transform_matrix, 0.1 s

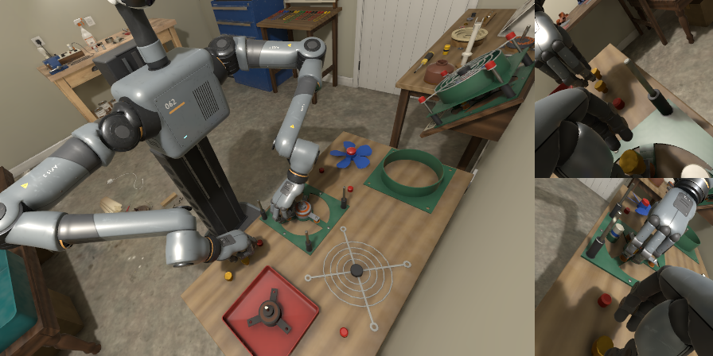R 403 -231 68, 0 0 -100, 31 95 0, 30, tips 17 24 124, 26 70 124, 6 70 124, -13 40 66. L 433 -32 52, 0 0 -100, 22 98 0, 38, tips 17 -19 123, 26 -74 125, 6 -74 125, -13 -40 67. Base. Camera 772 -376 731, -51 47 -72, 80 57 -20
right matrix: -0.952 0.306 0.005 0.403 0.306 0.952 -0.004 -0.231 -0.006 -0.002 -1.000 0.068; gripper: 0.030; thumb: 0.017 0.024 0.124; index: 0.026 0.070 0.124; middle: 0.006 0.070 0.124; ring: -0.013 0.040 0.066
left matrix: -0.975 0.222 0.005 0.433 0.222 0.975 -0.002 -0.032 -0.005 -0.001 -1.000 0.052; gripper: 0.038; thumb: 0.017 -0.019 0.123; index: 0.026 -0.074 0.125; middle: 0.006 -0.074 0.125; ring: -0.013 -0.040 0.067
base: 0.000 0.000 0.000

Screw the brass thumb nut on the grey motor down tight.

right matrix: -0.952 0.306 0.004 0.403 0.306 0.952 -0.004 -0.232 -0.005 -0.002 -1.000 0.068; index: 0.025 0.070 0.124; ring: -0.013 0.040 0.067
left matrix: -0.985 0.170 0.005 0.434 0.170 0.985 -0.002 -0.031 -0.005 -0.001 -1.000 0.051; thumb: 0.016 -0.020 0.124
